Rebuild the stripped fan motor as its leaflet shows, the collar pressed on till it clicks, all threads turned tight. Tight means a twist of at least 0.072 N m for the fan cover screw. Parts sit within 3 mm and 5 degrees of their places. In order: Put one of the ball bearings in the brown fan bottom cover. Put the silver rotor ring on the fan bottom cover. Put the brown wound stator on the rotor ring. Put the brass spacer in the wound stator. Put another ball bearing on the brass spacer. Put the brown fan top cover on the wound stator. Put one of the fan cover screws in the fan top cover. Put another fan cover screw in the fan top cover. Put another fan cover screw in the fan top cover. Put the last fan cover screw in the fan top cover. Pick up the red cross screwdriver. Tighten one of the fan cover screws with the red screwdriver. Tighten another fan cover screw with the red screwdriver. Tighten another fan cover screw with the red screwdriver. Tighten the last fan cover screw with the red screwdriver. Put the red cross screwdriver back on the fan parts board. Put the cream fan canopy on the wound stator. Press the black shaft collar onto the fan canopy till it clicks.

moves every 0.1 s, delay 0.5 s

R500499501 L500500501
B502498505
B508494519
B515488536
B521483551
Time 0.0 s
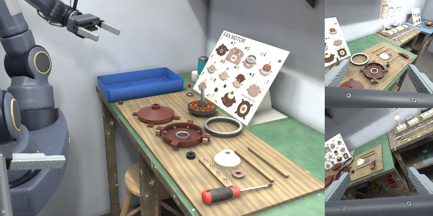C524 R465580346581530551538540416110e411506370 L453563531585528455454497411110e372498504

R502501499 L502500499 B524481559
B526480562
B524481558
B520484548
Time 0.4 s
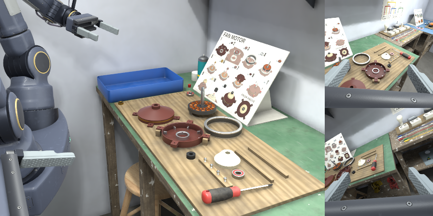C524 R471579348579529554541540418110e415506370 L452563532587528459458497409110e373498503

B513490532
B506496515
hold
hold
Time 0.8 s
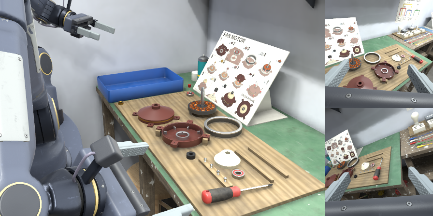C524 R501580358568530567555540426110e440506370 L450563537592528474474497403110e376498495

hold
hold
hold
hold
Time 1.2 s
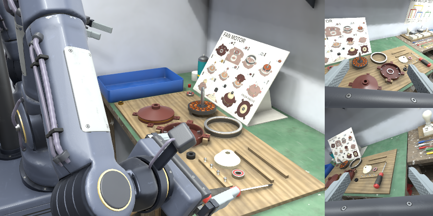C524 R514580365563530572560540431110e455506373 L449563539594528482482497402110e379498490

hold
R501500501
R506502502499501500500
R513505505498501500500
R519507508497502499500
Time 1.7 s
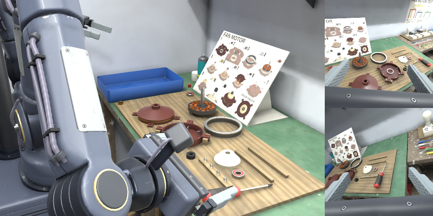C524 R513580365563530572560540431110e455506373 L449563539594528482482497402110e379498490

R525509510496503499500
R530511512495504500500
R534512516495505500500
R536513520495506500500
R539515525494506501500
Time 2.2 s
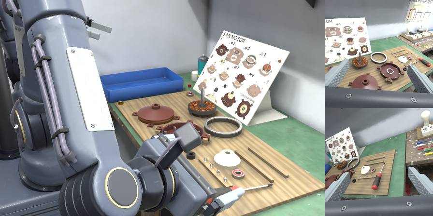C524 R518582366564531571560538429110e456506373 L449563539594528482482497402110e379498490

R538516528493506503500
R535516532493507504500
R531517535494507505500
R526518539493507506500
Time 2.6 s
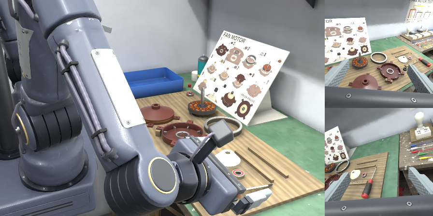C524 R531587372568535564555533423110e457507373 L449563539594528482482497402110e379498490

R518518540492507508500e508498509
R510518542492506510500e508498511
R503518542491505510500
R495518539491504511500
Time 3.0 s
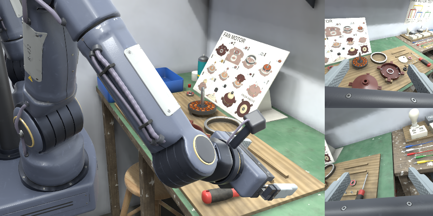C524 R547594385572544554547528416110e460507374 L449563539594528482482497402110e379498490

R488517538491503512500
R483516534490502511500
R478515530490501511500
R475513526490500510500
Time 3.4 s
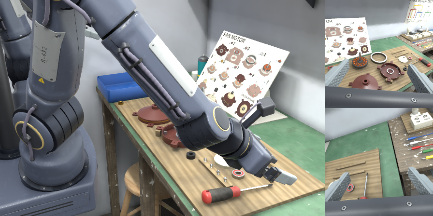C524 R554602403570558542536523409110e464507377 L449563539594528482482497402110e379498490

R475511521490500509500
R475509517491499509500e503498508
R478507513492499507500
R482505509493499506500
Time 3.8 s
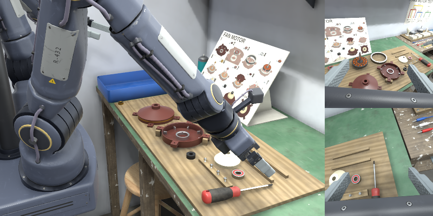C524 R549610418560574530529514405110e467507380 L449563539594528482482497402110e379498490

R486503506495499504500
R491501503
R496500501499500501500
hold
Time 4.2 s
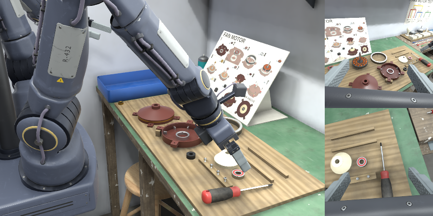C524 R539614427549585519528505404110e468506383 L449563539594528482482497402110e379498490

hold
hold
hold
L501500504500499500500
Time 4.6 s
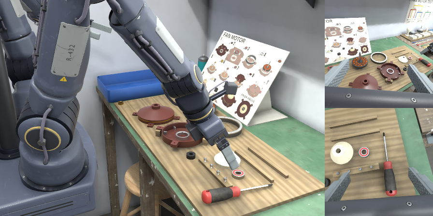C524 R534615429545588514529500404110e468506385 L449563539594528482482497402110e379498490

L503500511501498500500
L506500519502496501500
L510501528503495501500
L514502537504493501500e496499527
L519503546504491501500e496500532
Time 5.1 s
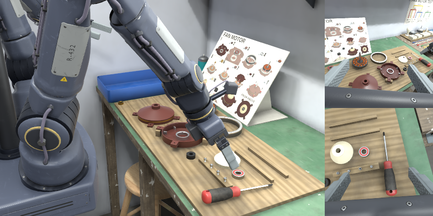C524 R534615429545588513529500404110e469506385 L449563539594528482482497402110e379498490

L522504551504489502500e500502535
L526505555504488502500
L531507559503486502500
L535510560502485503500
